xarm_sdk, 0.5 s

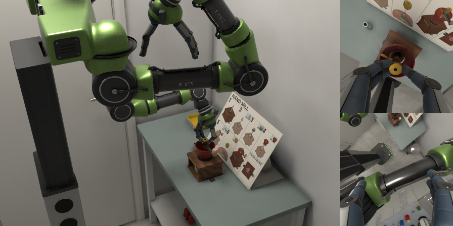R 245 -233 1625, 5 1 -100, 84 -54 4, 126, tips 0 -75 146, 12 74 147, -12 74 147. L 561 158 966, -3 6 -100, 41 -91 -6, 18, tips 0 18 145, 12 -17 146, -12 -17 146. Base. Camera -143 -1225 2103, 30 79 -54, 92 -38 -4
right.set_servo_cartesian([245.5, -232.9, 1625.2, 177.8, -2.4, 57.3])
right.set_gripper_position(850)
right.move_thumb(0.0, -74.9, 145.6)
right.move_index(11.5, 73.6, 146.7)
right.move_middle(-11.5, 73.6, 146.7)
left.set_servo_cartesian([560.6, 157.9, 966.4, -176.3, 0.2, 24.4])
left.set_gripper_position(118)
left.move_thumb(0.0, 17.9, 145.1)
left.move_index(11.5, -16.7, 146.1)
left.move_middle(-11.5, -16.6, 146.3)
base.move(0.0, 0.0, 0.0)

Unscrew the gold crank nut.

right.set_servo_cartesian([245.1, -232.5, 1625.2, 177.8, -2.4, 57.3])
left.set_servo_cartesian([561.1, 159.3, 967.3, -177.3, -0.2, 70.3])
left.set_gripper_position(111)
left.move_thumb(0.0, 18.2, 145.2)
left.move_index(11.5, -18.0, 146.0)
left.move_middle(-11.5, -17.5, 146.8)
base.move(0.0, 0.1, 0.0)
